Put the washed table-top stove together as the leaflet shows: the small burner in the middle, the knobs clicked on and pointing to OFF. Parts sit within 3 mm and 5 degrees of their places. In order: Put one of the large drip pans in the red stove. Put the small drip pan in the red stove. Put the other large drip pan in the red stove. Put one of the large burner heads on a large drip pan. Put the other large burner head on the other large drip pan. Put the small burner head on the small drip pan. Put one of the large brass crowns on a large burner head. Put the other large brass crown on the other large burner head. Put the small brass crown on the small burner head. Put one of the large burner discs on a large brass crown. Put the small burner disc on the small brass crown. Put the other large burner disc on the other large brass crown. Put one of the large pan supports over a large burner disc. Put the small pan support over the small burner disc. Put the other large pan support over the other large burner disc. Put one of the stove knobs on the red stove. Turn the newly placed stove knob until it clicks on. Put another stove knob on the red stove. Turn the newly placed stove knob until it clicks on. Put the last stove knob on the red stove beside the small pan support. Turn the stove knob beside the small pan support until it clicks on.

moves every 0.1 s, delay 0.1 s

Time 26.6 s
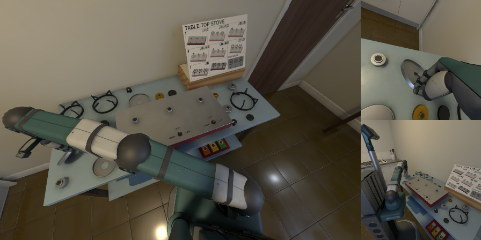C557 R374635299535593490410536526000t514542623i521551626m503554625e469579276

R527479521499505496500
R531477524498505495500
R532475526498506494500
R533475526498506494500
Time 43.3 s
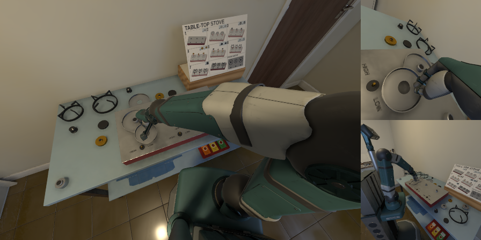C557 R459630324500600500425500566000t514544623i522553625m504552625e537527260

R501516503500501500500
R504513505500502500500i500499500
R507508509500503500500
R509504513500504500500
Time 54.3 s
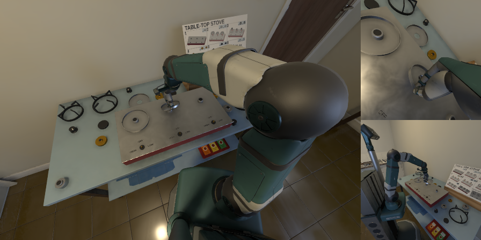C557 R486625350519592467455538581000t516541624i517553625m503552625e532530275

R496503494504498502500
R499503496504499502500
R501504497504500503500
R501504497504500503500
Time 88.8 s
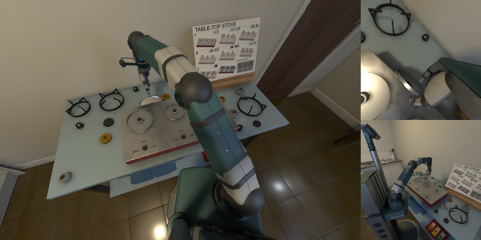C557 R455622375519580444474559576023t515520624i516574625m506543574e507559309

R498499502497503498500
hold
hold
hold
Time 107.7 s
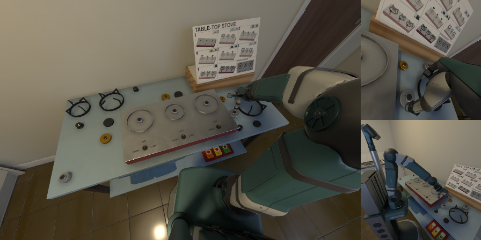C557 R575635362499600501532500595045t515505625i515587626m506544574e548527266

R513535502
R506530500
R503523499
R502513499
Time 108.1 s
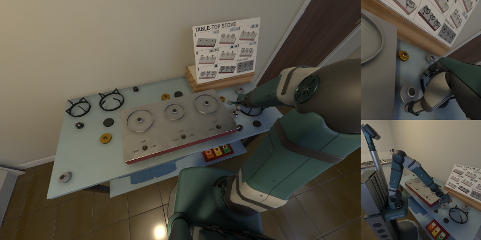C557 R580648363500600500534500594046t515505625i515588626m506544574e553530278

hold
R500500500
hold
R500501500
R500507500
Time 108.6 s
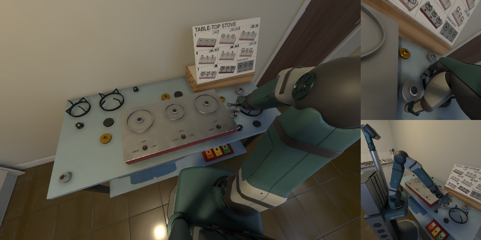C557 R580650363500600500534500594046t515505625i515588626m506544574e554531280

R500514500
R500517500
R500515499
hold
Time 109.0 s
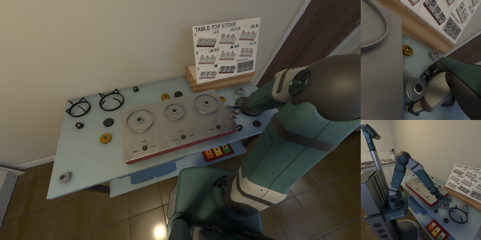C557 R580656363500600500534500594046t515505625i515588626m506544574e555533284

R500503500
hold
Rt500511500i500489500
hold
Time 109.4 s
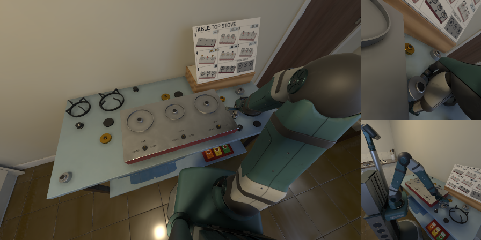C557 R580657363500600500534500594046t515505625i515588626m506544574e556534286

Rt500510500i500491500
Rt500498500i500501500
Rt500503500i501496500m500500498
Rt500508499i501491499m500500497
R500495500t501509499m500500497
R500488500t501513498i501487498m500500497
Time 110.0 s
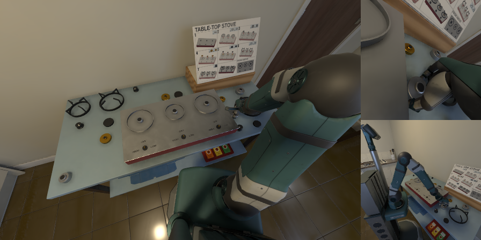C557 R580657363500600500534500594034t515512625i515580626m506544572e556534286

R498477500m500500497
R496466500m500500497
R490458501500498500500m500500497
R482455502500496500500
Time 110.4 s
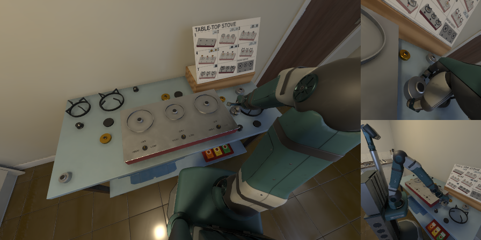C557 R579647363500600500533500594034t515513624i515579625m506544568e553531279

R471458503500493500500m500500497
R461465504500490500500
R454475506499488500500m500500497
R448484506499487500500
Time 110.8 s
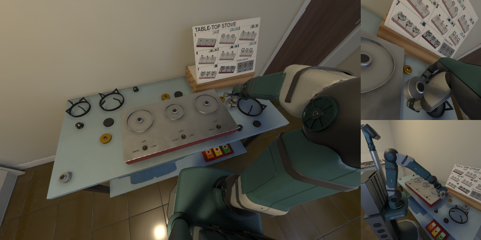C557 R566631364501600500522499597034t515513624i515579625m506544565e547527266

R446490506500487501500
R446492506500487501500m500501499
R450496506500488501500
R456502505500490501500
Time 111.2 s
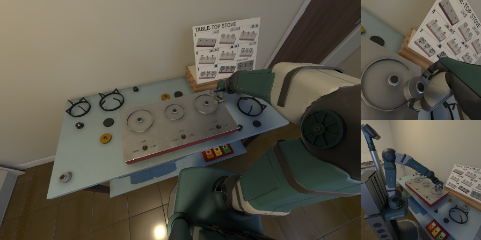C557 R546626367501600500504500600034t515513624i515579625m506545563e545527263

R468509503500493501500
R482514501
R492514500
R496508500
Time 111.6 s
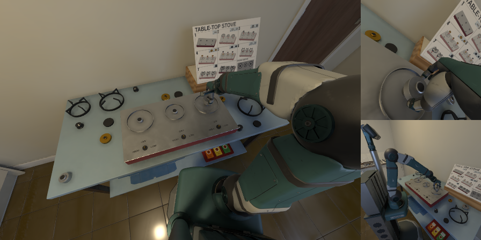C557 R536630368500600500496500600034t515513624i515579625m506545563e544527266

hold
hold
hold
R499502501501499499500
R499505501501498499500
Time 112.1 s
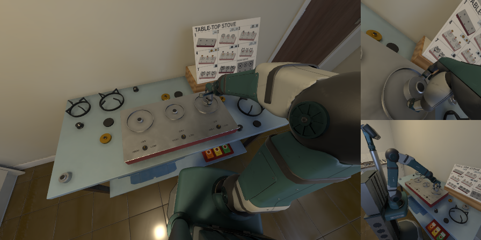C557 R535632368500600500496500600034t515513624i515579625m506545563e544528268

R500508500
R500510500
R500510500
R500509500
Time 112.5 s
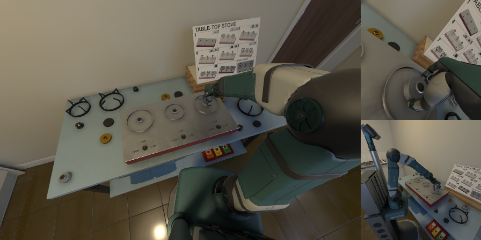C557 R535634368501600501494499600034t515513624i515579625m506545563e544528270

R500505500
hold
hold
hold
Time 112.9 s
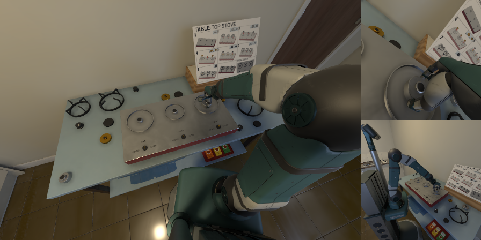C557 R535637368501600501494499600034t515513624i515579625m506545563e543528271

R500500499t501506500i501494500
Rt501500500i500499500
Rt500498500i500502500
Rt500496500i500504500
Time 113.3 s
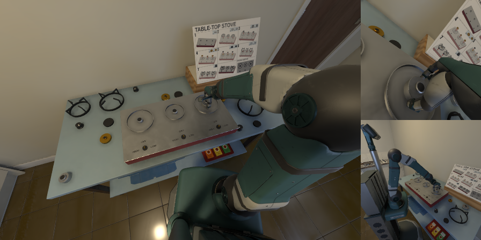C557 R535637368501600501494499600036t515512624i515581626m506545563e543528271

Rt500492500i500508500m500499503
Rm500499507
Rt500496500m500498507
Ri500501500m500500506
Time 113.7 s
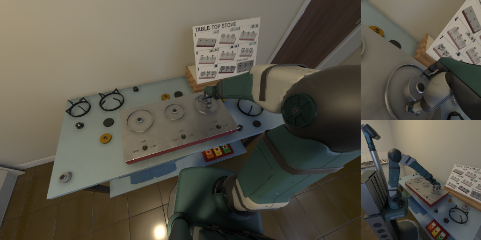C557 R535637368501600501494499600046t515505624i515588626m506544568e543528271

R501493501m500500505
R501482501
R509475506500502500500
R522476514500505500500m500500501
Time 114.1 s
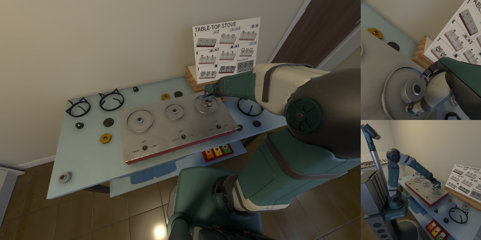C557 R536632368501600501495499600047t515504624i515589626m506543573e544528269

R534485523500508500500
R542497527499510500500
R546506529500510500500
R547510530500510500500
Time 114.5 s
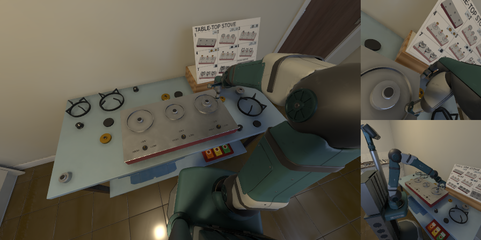C557 R549628378500600500507500600047t515504624i515589626m506543574e545529272

R548510530500510500500
R548510530501509500500
R549510530501508499500
R548510530501508499500
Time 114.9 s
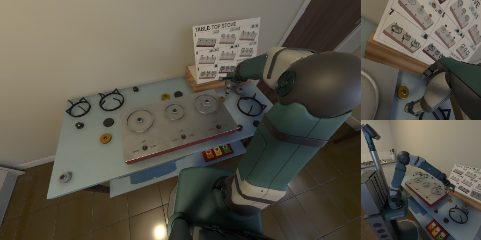C557 R568632390500600500520500598047t515504624i515589626m506543574e550533285

R548510530500508500500
R548510529501507500500
R547511529501507499500
R546513528501506500500
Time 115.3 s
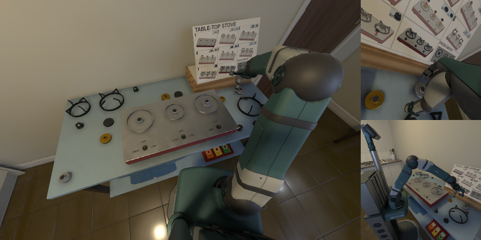C557 R587636402500600500530501595047t515504624i515589626m506543574e558540298

R539518524500505500500
R529525517501503499500
R517528510501502499500
R509526505
